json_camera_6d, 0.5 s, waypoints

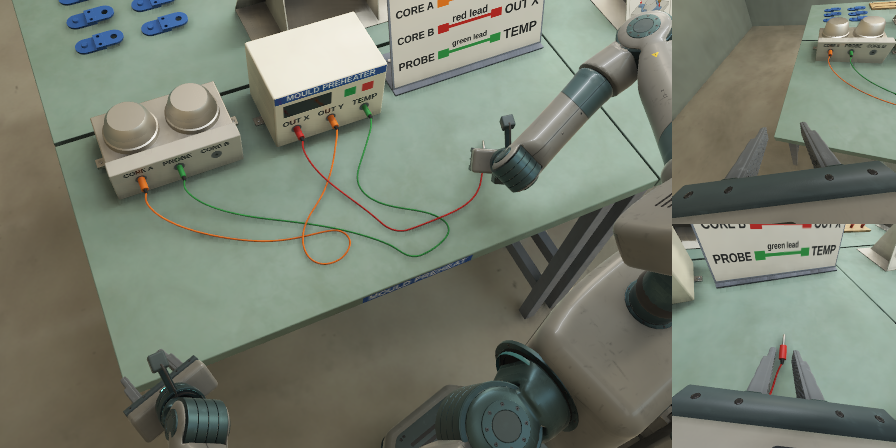R 345 -155 1528, 2 -20 98, 100 7 -1, 30. L -315 245 1130, -50 -10 86, 73 -58 36, 60. Base. Camera 1270, 3 -51 -86
{"right": {"position": [0.345, -0.155, 1.528], "rotation": [0.069, -0.977, -0.202, 0.997, 0.073, -0.010], "gripper": 0.030}, "left": {"position": [-0.315, 0.245, 1.130], "rotation": [-0.458, -0.812, -0.363, 0.732, -0.576, 0.364], "gripper": 0.060}, "base": [0.000, 0.000, 0.000]}

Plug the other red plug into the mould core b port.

{"right": {"position": [0.346, -0.157, 1.560], "rotation": [0.050, -0.978, -0.201, 0.999, 0.050, 0.003], "gripper": 0.030}, "left": {"position": [-0.315, 0.244, 1.130], "rotation": [-0.458, -0.812, -0.363, 0.732, -0.576, 0.365], "gripper": 0.060}, "base": [0.000, 0.000, 0.000]}
